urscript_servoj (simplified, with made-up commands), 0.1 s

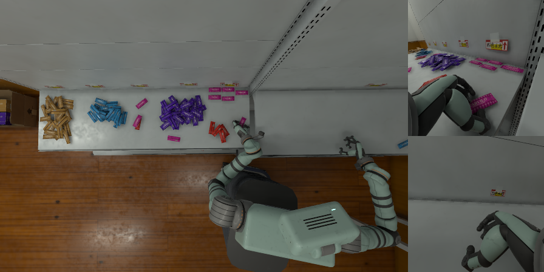R joints 2 65 10 129 76 -61 79, 468 -299 126, 16 60 -79, 96 -26 0, 22, tips 13 15 90, 13 63 92, 5 36 62. L joints 16 7 -24 119 -3 -111 144, 492 188 4, 59 -16 -79, -26 -97 0, 21, tips 14 -16 90, 14 -62 91, 5 -37 62. Torso joints 151. Base. Camera 333 355 1174, 4 2 -100, 19 -98 -1
right: servoj([0.0393, 1.1263, 0.1740, 2.2546, 1.3314, -1.0676, 1.3827])
right: rq_move(185)
right: set_thumb([0.013, 0.015, 0.090])
right: set_index([0.013, 0.063, 0.092])
right: set_middle([0.005, 0.036, 0.062])
left: servoj([0.2720, 0.1282, -0.4106, 2.0788, -0.0498, -1.9289, 2.5075])
left: rq_move(188)
left: set_thumb([0.014, -0.016, 0.090])
left: set_index([0.014, -0.062, 0.091])
left: set_middle([0.005, -0.037, 0.062])
set_torso([0.151])
set_base([0.000, 0.000, 0.0000])

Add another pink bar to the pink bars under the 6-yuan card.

right: servoj([0.0402, 1.1263, 0.1731, 2.2540, 1.3314, -1.0676, 1.3825])
right: set_index([0.013, 0.063, 0.091])
left: servoj([0.2734, 0.1330, -0.4140, 2.0555, -0.0570, -1.9056, 2.5157])
left: rq_move(207)
left: set_thumb([0.014, -0.019, 0.090])
left: set_index([0.014, -0.057, 0.091])
